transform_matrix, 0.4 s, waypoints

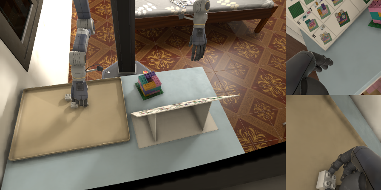R 582 -193 27, 4 -20 -98, 98 20 0, 13, tips 13 27 124, 21 66 125, 6 44 71, -10 40 63, -21 39 57. L 303 411 132, 0 0 -100, -100 0 0, 96, tips 15 12 123, 21 -106 124, 4 -106 125, -12 -107 122, -28 -104 102. Base. Camera 1063 81 836, -55 4 -84, 2 100 4
right matrix: -0.196 0.980 0.042 0.582 0.958 0.200 -0.204 -0.193 -0.208 0.000 -0.978 0.027; gripper: 0.013; thumb: 0.013 0.027 0.124; index: 0.021 0.066 0.125; middle: 0.006 0.044 0.071; ring: -0.010 0.040 0.063; little: -0.021 0.039 0.057
left matrix: 0.001 -1.000 -0.004 0.303 -1.000 -0.001 0.001 0.411 -0.001 0.004 -1.000 0.132; gripper: 0.096; thumb: 0.015 0.012 0.123; index: 0.021 -0.106 0.124; middle: 0.004 -0.106 0.125; ring: -0.012 -0.107 0.122; little: -0.028 -0.104 0.102
base: 0.000 0.000 0.000

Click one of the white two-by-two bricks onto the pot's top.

right matrix: -0.196 0.980 0.041 0.579 0.958 0.200 -0.203 -0.178 -0.207 0.000 -0.978 0.064; gripper: 0.001; thumb: 0.020 0.059 0.111; index: 0.020 0.035 0.111; middle: 0.006 0.044 0.066; ring: -0.010 0.040 0.059; little: -0.020 0.040 0.054
left matrix: 0.001 -1.000 -0.004 0.303 -1.000 -0.001 0.003 0.411 -0.003 0.004 -1.000 0.132; ring: -0.013 -0.107 0.122
